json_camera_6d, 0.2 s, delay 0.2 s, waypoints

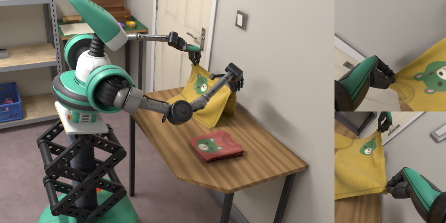R 333 -109 1849, 22 72 65, 4 -68 74, 0, tips 13 45 123, 21 50 126, 2 50 127, -12 47 122, -28 49 109. L 169 -282 2131, 21 77 61, -88 42 -23, 0, tips 15 -37 125, 22 -51 126, 4 -52 126, -12 -47 122, -28 -49 109. Base. Camera 1799, 5 -86 -51
{"right": {"position": [0.333, -0.109, 1.849], "rotation": [-0.974, 0.138, 0.182, 0.041, -0.677, 0.735], "gripper": 0.000, "thumb": [0.013, 0.045, 0.123], "index": [0.021, 0.050, 0.126], "middle": [0.002, 0.050, 0.127], "ring": [-0.012, 0.047, 0.122], "little": [-0.028, 0.049, 0.109]}, "left": {"position": [0.169, -0.282, 2.131], "rotation": [0.430, 0.488, -0.760, -0.879, 0.419, -0.229], "gripper": 0.000, "thumb": [0.015, -0.037, 0.125], "index": [0.022, -0.051, 0.126], "middle": [0.004, -0.052, 0.126], "ring": [-0.012, -0.047, 0.122], "little": [-0.028, -0.049, 0.109]}, "base": [0.000, 0.000, 0.000]}

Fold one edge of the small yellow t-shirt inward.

{"right": {"position": [0.353, -0.153, 1.832], "rotation": [-0.962, 0.172, 0.210, 0.032, -0.695, 0.718], "gripper": 0.000, "thumb": [0.021, 0.084, 0.098], "index": [0.018, 0.026, 0.112], "middle": [0.005, 0.034, 0.118], "ring": [-0.012, 0.048, 0.122], "little": [-0.028, 0.050, 0.109]}, "left": {"position": [0.189, -0.326, 2.115], "rotation": [0.431, 0.489, -0.759, -0.866, 0.459, -0.196], "gripper": 0.000, "thumb": [0.022, -0.083, 0.098], "index": [0.018, -0.024, 0.112], "middle": [0.005, -0.037, 0.118], "ring": [-0.012, -0.047, 0.122], "little": [-0.028, -0.049, 0.109]}, "base": [0.000, -0.001, 0.000]}
